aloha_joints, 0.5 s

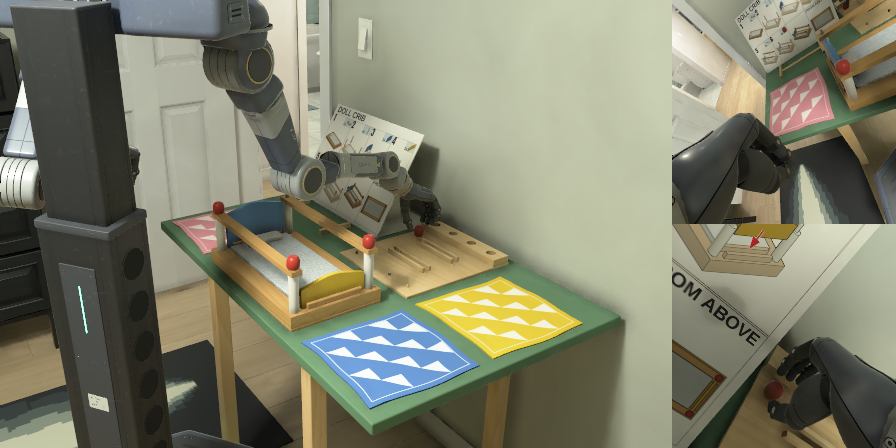R joints 18 34 2 42 -18 -33 24, 632 -416 48, 11 -7 -99, 84 -53 13, 35, tips 15 22 124, 21 71 125, 4 72 125, -13 72 122, -28 75 110. L joints 16 -42 11 140 33 -72 -45, 248 205 200, 0 0 -100, -94 34 0, 0, tips 13 -42 123, 22 -49 125, 3 -50 125, -13 -51 121, -28 -53 109. Torso joints 672. Base. Camera -1047 -840 783, 86 33 -40, 36 -93 0
[0.271, -0.737, 0.195, 2.450, 0.579, -1.248, -0.785, 0.00, 0.013, -0.042, 0.123, 0.022, -0.049, 0.125, 0.003, -0.050, 0.125, -0.013, -0.051, 0.121, -0.028, -0.053, 0.109, 0.306, 0.598, 0.042, 0.728, -0.321, -0.580, 0.411, 0.36, 0.015, 0.022, 0.124, 0.021, 0.071, 0.125, 0.004, 0.072, 0.125, -0.013, 0.072, 0.122, -0.028, 0.075, 0.110, 0.672, 0.000, 0.000, 0.000]

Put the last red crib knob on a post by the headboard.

[0.271, -0.737, 0.195, 2.450, 0.579, -1.248, -0.785, 0.00, 0.013, -0.045, 0.122, 0.022, -0.051, 0.125, 0.004, -0.049, 0.125, -0.013, -0.051, 0.121, -0.028, -0.053, 0.109, 0.307, 0.607, 0.044, 0.677, -0.343, -0.539, 0.434, 0.36, 0.015, 0.021, 0.125, 0.021, 0.071, 0.125, 0.004, 0.071, 0.125, -0.012, 0.072, 0.122, -0.028, 0.075, 0.110, 0.672, 0.000, 0.000, 0.000]
